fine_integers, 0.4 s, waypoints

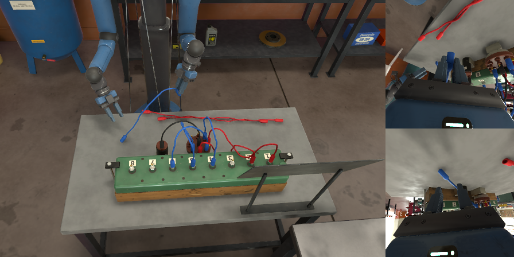R 461 -92 915, 45 48 -75, -74 67 -2, 36. L 334 198 1014, 32 -28 -90, 67 74 0, 18. Base. Camera 1351 308 2038, -61 -2 -79, -9 99 5
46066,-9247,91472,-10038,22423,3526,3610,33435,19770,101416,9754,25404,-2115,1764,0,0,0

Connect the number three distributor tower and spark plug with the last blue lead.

46159,-9279,91424,-10035,22430,3545,3610,33552,19737,101397,9755,25416,-2118,0,-1972,-662,1088
